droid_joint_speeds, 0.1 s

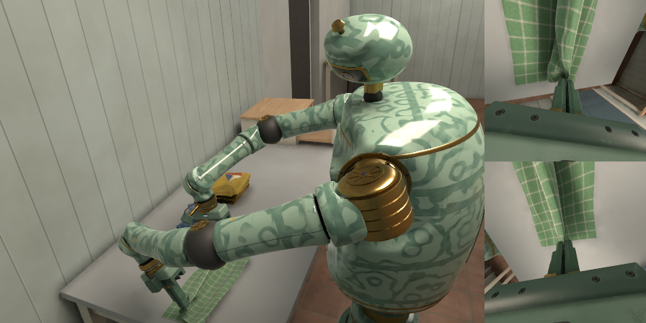R joints 81 14 -97 69 121 -94 2, 485 -57 853, -23 7 -97, 96 -16 -24, 2. L joints 78 11 -96 38 137 -120 -32, 504 181 836, -49 7 -87, -85 17 49, 2. Torso joints 344. Base. Camera 95 775 1558, 30 -85 -43, -95 -28 -9

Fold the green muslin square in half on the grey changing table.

[0.10, 0.14, -0.03, 0.45, -0.04, 0.04, 0.29, 1.00, 0.11, 0.42, -0.04, 0.92, -0.08, 0.18, 0.40, 1.00, 0.000, 0.000, 0.000, 0.00]
